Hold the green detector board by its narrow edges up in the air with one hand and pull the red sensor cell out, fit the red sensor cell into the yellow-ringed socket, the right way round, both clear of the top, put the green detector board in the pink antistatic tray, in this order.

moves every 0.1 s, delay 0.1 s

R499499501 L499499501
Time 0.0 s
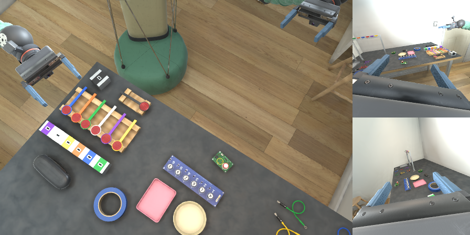C571 R419667330570507429428502430110e274689432 L596675385430507429434532568110e611759511

R502500501500500501500 L496502496501500499500
R507502500500499502494 L491506487503500498500
R512505499500499503500 L486510477505499497500
R516507499501499505494 L481514469507498496496
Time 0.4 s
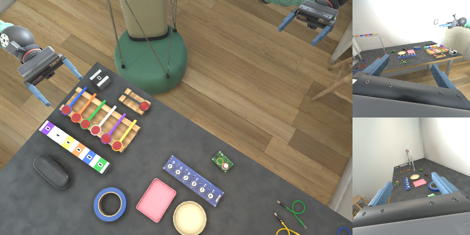C571 R421668330570509429429501430104e275689431 L594677381430510429435531569110e612757511

R518507499501498506500 L478516464508498495500
R521507499501497507495 L475517460510498494500
R522508500501497508500 L475517459511498493500
R523508500501497509494 L475517459511498492497
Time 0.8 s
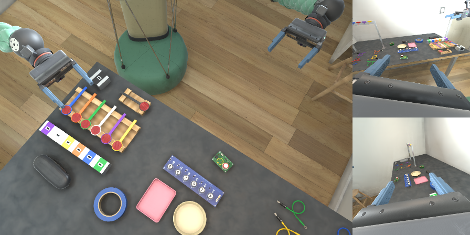C571 R429672328571516432431496428093e279689423 L585685365433525430435527571106e621748505

R523508500501497510500 L475516459512497493500e523463465
R524508501501497510494 L474515459512497492500e522460460
R522508501501497510500 L476515461512497492500e517463457
R520506501501497509500 L479514464511497493500e499488448
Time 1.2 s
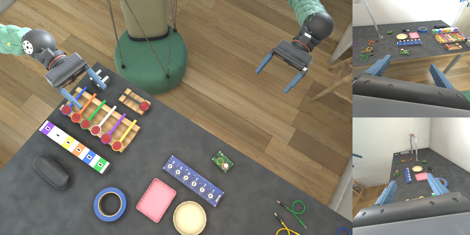C571 R440676328571527435436487425081e286688413 L574693347439544434436522574103e631732492

R519505500501498508494 L478513465511497493496e481511438
R520507500501498509500 L476514462512498492500e478509433
R522507500501497509494 L474515460513498492500e481497434
R522507501501497509500 L475516460514497492500e481492437
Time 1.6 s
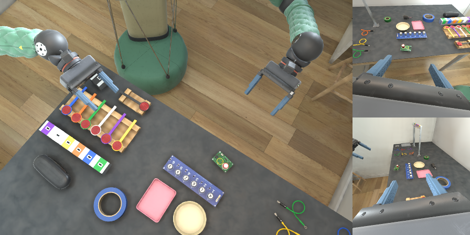C571 R449680328569537438441480422069e293686403 L565700331447561441435515575099e628731470

R520506501501497509494 L475517461514497491496e477492438
R518506501501497509500 L476518462514497491500e473493440
R518506501501497508495 L475521462514497491500
R517506500501498507500 L477522465513497491500
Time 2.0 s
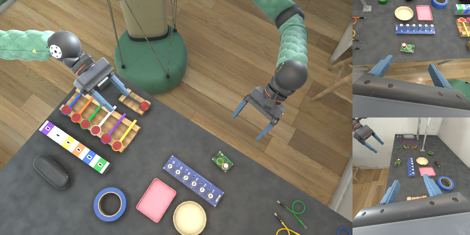C571 R458683327566547442447474419058e302683394 L555709313457578454434507575095e619727445

R517506500501498506494 L478523467513497491497
R515506499501498506500 L482524473512498492500
R514506500501499505494 L484524478510498493500
R512504500500499504500 L488523484507498495500
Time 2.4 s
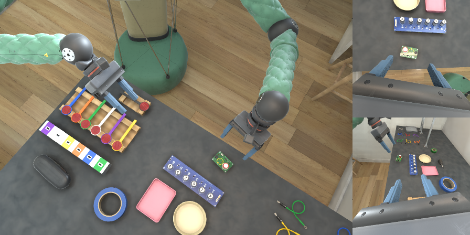C571 R465686326563554444452470417046e309681387 L547719300468589469432501573092e608723425

R510504500500499504494 L491520489504499497496
R509504500 L494517494
R508503500500499501500 L496513497
R504501500500500501500 L498506499
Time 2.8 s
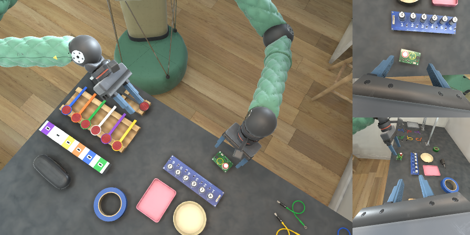C571 R469689326561557445454469417040e314681383 L544728295472592473431500572088e603723419

L499500500
hold
R499498501
R499498501
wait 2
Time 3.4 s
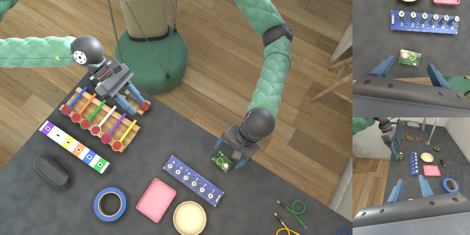C571 R470689326561557445455468417040e315681382 L543730295472592473431500572088e602724420

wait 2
R499498502 L499497501e493504495
R499497502
L499497501
hold
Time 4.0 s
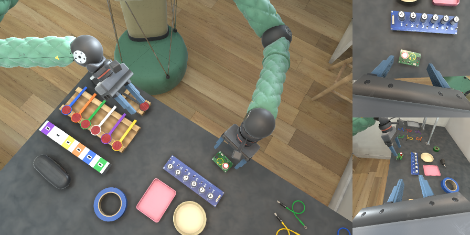C571 R470689326561557445455468417040e315681382 L543729295472592473431500572088e601725419

hold
L499500501
L498506500
L498513499
L498518499
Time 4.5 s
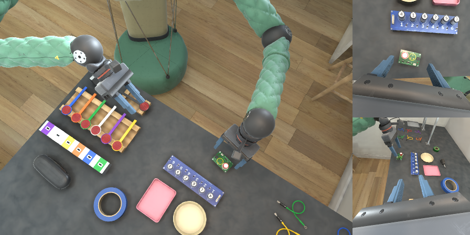C571 R470689326561557445455468417040e315681382 L543730295472592473431500572088e601725419

L498519498
L499516499
L499513499
L499510500
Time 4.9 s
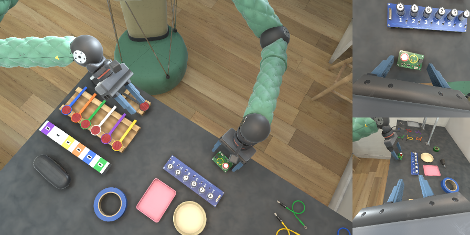C571 R470689326561557445455468417040e315681382 L542738294472592473431500572088e601728421

L499506501501500500500
L500503501
hold
hold
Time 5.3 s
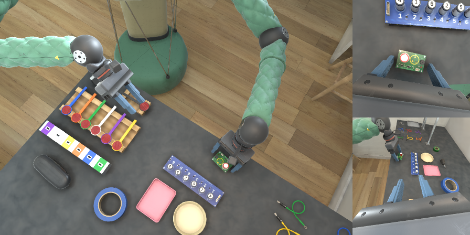C571 R470689326561557445455468417040e315681382 L542742294472592474431499572088e600729421

L499498501499500500494
hold
hold
hold
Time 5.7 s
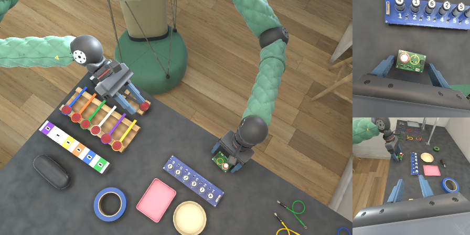C571 R470689326561557445455468417040e315681382 L542742294472592473431500572082e600729421

L500498501500500500460
L500498501500500500460
L499498501500500500490
L499498501500500500490
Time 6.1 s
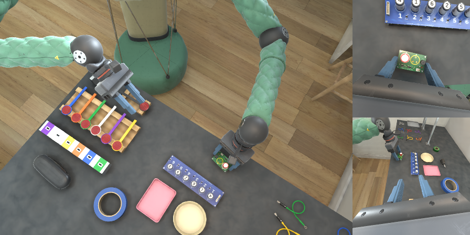C571 R470689326561557445455468417040e315681382 L542742294472592473431500572069e600729421

L499498501500500500490
L500498501
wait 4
R499499502500500500487 L496490503
L491481505
L482476509498505501500
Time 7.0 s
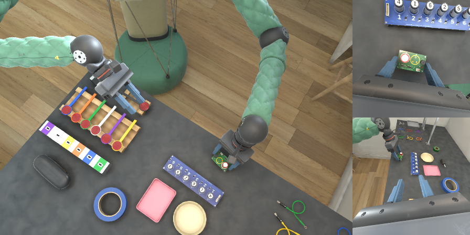C571 R470689326561557445455468417040e315681382 L541740294472592473431500572069e600729421

L472477513495510503500e492504495
L463477516493513504500e491508497
L458479519493514504500e490508496
L455481520493515503500e489508495
